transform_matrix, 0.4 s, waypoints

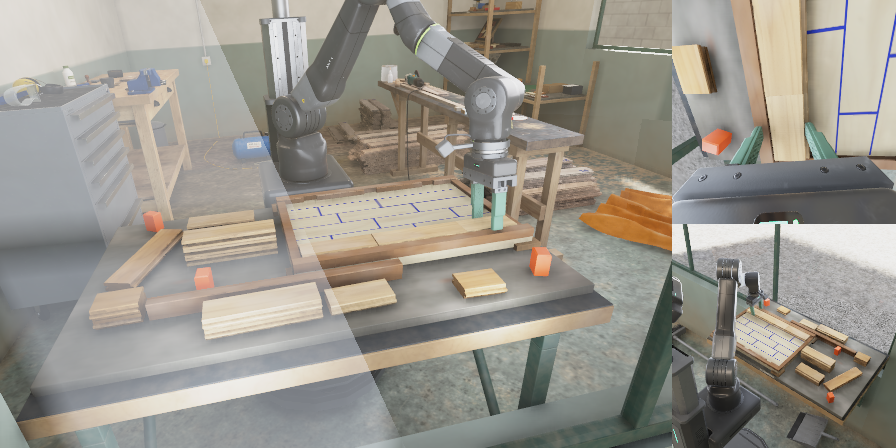R 618 278 858, 13 0 -99, -99 0 -13, 60. Base. Camera 1297 -157 1226, -88 18 -43, 22 97 -5
matrix: -0.003 -0.991 0.132 0.618 -1.000 0.002 -0.003 0.278 0.003 -0.132 -0.991 0.858; gripper: 0.060
base: 0.000 0.000 0.000

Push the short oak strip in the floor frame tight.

matrix: -0.003 -0.991 0.135 0.622 -1.000 0.002 -0.002 0.280 0.002 -0.135 -0.991 0.860
base: 0.000 0.000 -0.001
